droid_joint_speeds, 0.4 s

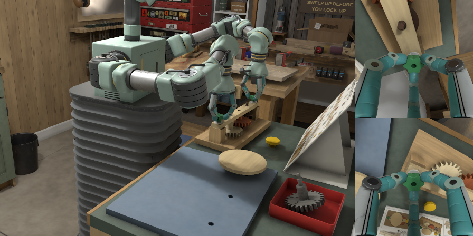R joints 93 21 -75 113 -129 131 152, 408 -50 131, 0 0 -100, 27 96 0, 27, tips 0 -22 146, 19 11 146, -19 11 147. L joints 118 47 -111 107 -104 101 -154, 469 253 132, 0 0 -100, -100 -3 0, 27, tips 0 21 147, 19 -11 146, -19 -11 147. Torso joints 330. Base. Camera 732 -1208 565, -36 86 -35, 92 40 4

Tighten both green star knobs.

[0.19, 0.04, -0.25, -0.01, 0.31, -0.37, -1.66, 0.65, 0.000, -0.028, 0.002, 0.022, 0.013, 0.002, -0.029, 0.017, 0.000, -0.08, 0.01, 0.11, -0.01, -0.08, 0.08, 1.81, 0.64, 0.000, 0.036, -0.001, 0.024, -0.013, 0.000, -0.024, -0.014, 0.000, 0.002, 0.000, 0.000, 0.000]
